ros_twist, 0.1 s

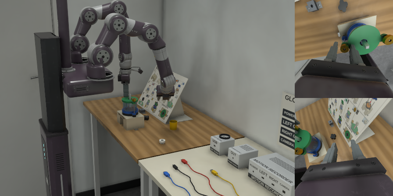R 466 -49 185, 26 72 -64, 94 -34 0, 44. L 316 143 177, 1 1 -100, -41 -91 -1, 38. Base. Camera -436 -1794 803, 40 87 -30, 91 -42 0

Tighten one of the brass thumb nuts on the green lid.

right_twist: {linear: {x: 0.000, y: 0.000, z: 0.000}, angular: {x: 0.00, y: 0.00, z: 0.00}}
right_gripper: {position: 0.044}
left_twist: {linear: {x: -0.002, y: -0.006, z: -0.005}, angular: {x: 0.00, y: 0.00, z: 0.00}}
left_gripper: {position: 0.038}
cmd_vel: {linear: {x: 0.000, y: 0.000}, angular: {z: 0.00}}
